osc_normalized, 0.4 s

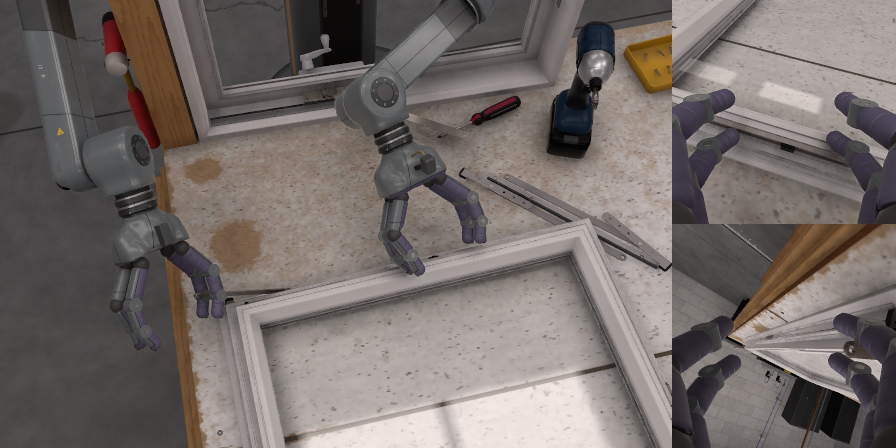R 690 -669 96, 79 -9 -60, -22 88 -43, 96, tips 22 -58 176, 22 58 176, -22 57 176, -22 -57 176. L 767 -246 90, 85 2 -53, 4 -100 4, 96, tips 22 58 176, 22 -57 176, -22 -57 176, -22 56 176. Camera 1207 -642 1181, -45 21 -87, 46 89 -2

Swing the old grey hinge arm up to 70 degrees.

[0.077, 0.197, 0.305, -0.055, -0.050, 0.276, -0.27, 0.000, 0.000, 0.000, 0.000, 0.000, 0.000, 0.000, 0.000, 0.000, 0.000, 0.000, 0.000, 0.000, 0.000, 0.000, 0.000, 0.000, 0.000, -0.27, 0.000, 0.000, 0.000, 0.000, 0.000, 0.000, 0.000, 0.000, 0.000, 0.000, 0.011, -0.002]
